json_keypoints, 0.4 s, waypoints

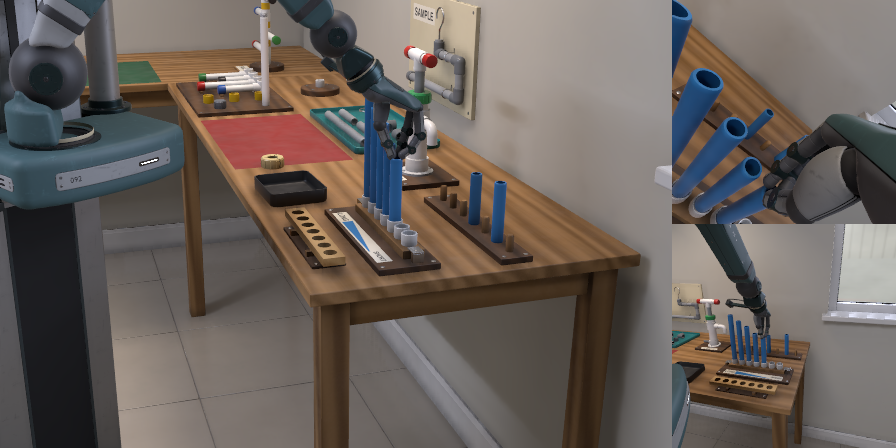R 366 467 974, 1 1 -100, 57 82 1, 0, tips 15 37 124, 24 51 125, 7 53 123. Base. Camera 1358 -744 1408, -64 68 -34, 73 69 0
{"arm": {"points": [365.1, 465.5, 1093.9, 360.1, 458.5, 973.8, 371.7, 475.1, 974.1], "thumb": [15.0, 36.8, 124.0], "index": [23.9, 50.7, 125.3], "middle": [6.6, 53.4, 123.2]}, "base": [0.0, 0.0, 0.000]}

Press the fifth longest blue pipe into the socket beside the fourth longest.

{"arm": {"points": [388.0, 485.6, 1123.0, 377.0, 470.5, 1003.0, 398.6, 500.6, 1003.0], "thumb": [15.0, 27.4, 123.6], "index": [24.8, 64.8, 125.8], "middle": [7.1, 67.6, 124.8]}, "base": [0.2, 0.0, 0.000]}
